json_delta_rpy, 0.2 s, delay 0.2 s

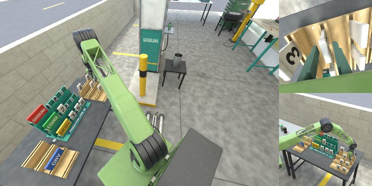R 1014 -249 107, 0 1 -100, -88 -48 -1, 34. Base. Camera -9 136 966, 44 -50 -75, -75 -66 0

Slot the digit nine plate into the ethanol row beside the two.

{"arm": {"position": {"x": 0.0, "y": -0.1, "z": 0.7}, "grip": 0.07}}
